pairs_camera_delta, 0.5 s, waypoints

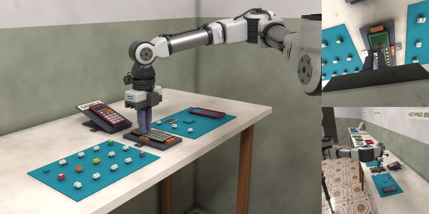R -47 62 995, 2 96 29, 64 -23 73, 12. Base. Camera 386, -1 -96 -29

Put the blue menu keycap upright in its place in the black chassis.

position x=+0 y=+6 z=+2 rotation rx=-0.5 ry=+0.0 rz=+0.0 grip=+8
